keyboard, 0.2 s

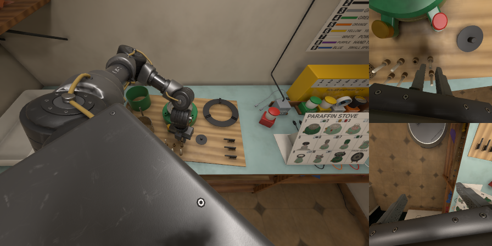R 423 337 -25, 0 100 0, -31 0 95, 110. L -15 691 366, 0 100 0, 92 0 -39, 22. Base. Head 43 56. Camera 781, 0 83 56, 100 0 0

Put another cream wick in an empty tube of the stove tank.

L> a1 f12 s1
